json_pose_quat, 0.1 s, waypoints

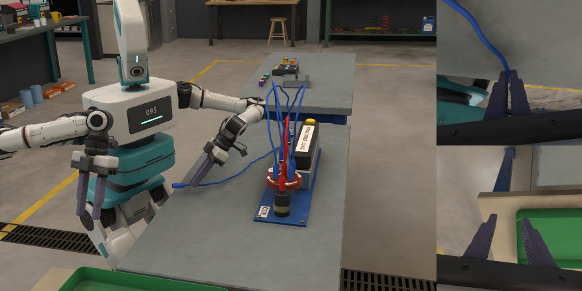R 376 -436 162, 10 -37 -93, 97 26 0, 44. L 304 43 41, -37 -50 -79, 81 -59 -1, 6. Base. Camera 1429 -1024 826, -63 67 -38, 74 67 -4
{"right": {"position": [0.376, -0.436, 0.162], "rotation": [0.152, 0.598, 0.778, -0.117], "gripper": 0.044}, "left": {"position": [0.304, 0.043, 0.041], "rotation": [0.146, 0.841, 0.430, -0.292], "gripper": 0.006}, "base": [0.000, 0.000, 0.000]}

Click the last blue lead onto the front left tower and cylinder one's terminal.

{"right": {"rotation": [0.153, 0.599, 0.778, -0.115]}, "left": {"position": [0.313, 0.024, 0.042], "rotation": [0.165, 0.827, 0.445, -0.301], "gripper": 0.001}}
